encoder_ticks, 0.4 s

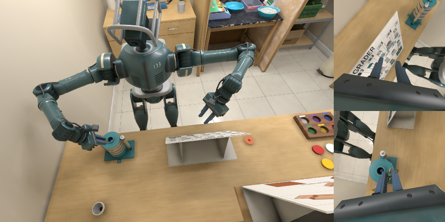R joints 101 63 -93 100 -61 88 -72, 423 -254 261, -15 38 -91, 94 34 -1, 14. L joints 134 74 -118 116 -58 73 -31, 403 253 321, 16 -47 -87, -94 -35 1, 34. Torso joints 417. Base. Camera 783 64 983, -56 2 -83, 12 99 -6
3195,2770,987,3191,1355,3055,1228,14,3571,2895,702,3363,1384,2879,1693,34,417,0,0,2048

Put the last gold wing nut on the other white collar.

3189,2739,961,3241,1359,3024,1193,0,3571,2896,702,3364,1383,2878,1693,34,417,0,0,2048
